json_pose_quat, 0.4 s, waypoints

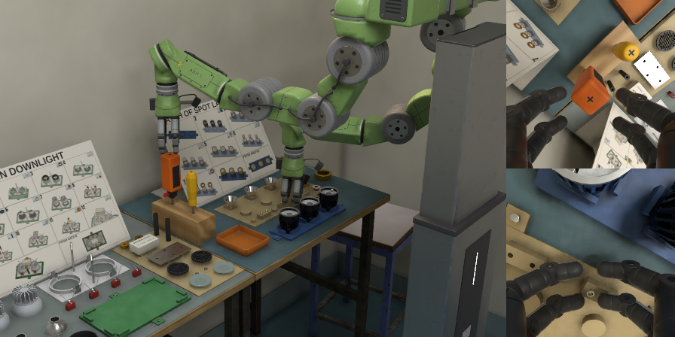R 446 -40 22, 0 0 -100, -50 87 0, 13, tips 18 -14 131, 18 14 131, -18 14 131, -18 -14 131. L 626 293 257, 0 0 -100, -71 71 0, 52, tips 18 34 147, 18 -34 147, -18 -34 146, -18 34 147. Base. Camera -807 1560 995, 61 -69 -39, -75 -66 0
{"right": {"position": [0.446, -0.040, 0.022], "rotation": [0.000, 0.257, -0.966, -0.001], "gripper": 0.013, "thumb": [0.018, -0.014, 0.131], "index": [0.018, 0.014, 0.131], "middle": [-0.018, 0.014, 0.131], "ring": [-0.018, -0.014, 0.131]}, "left": {"position": [0.626, 0.293, 0.257], "rotation": [0.000, -0.382, 0.924, -0.001], "gripper": 0.052, "thumb": [0.018, 0.034, 0.147], "index": [0.018, -0.034, 0.147], "middle": [-0.018, -0.034, 0.146], "ring": [-0.018, 0.034, 0.147]}, "base": [0.000, 0.000, 0.000]}

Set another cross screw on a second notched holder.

{"right": {"position": [0.446, -0.040, 0.016], "rotation": [-0.001, 0.257, -0.967, -0.002], "gripper": 0.012, "thumb": [0.018, -0.013, 0.131], "middle": [-0.018, 0.013, 0.131], "ring": [-0.018, -0.013, 0.131]}, "left": {"index": [0.018, -0.035, 0.147], "middle": [-0.018, -0.035, 0.147]}}
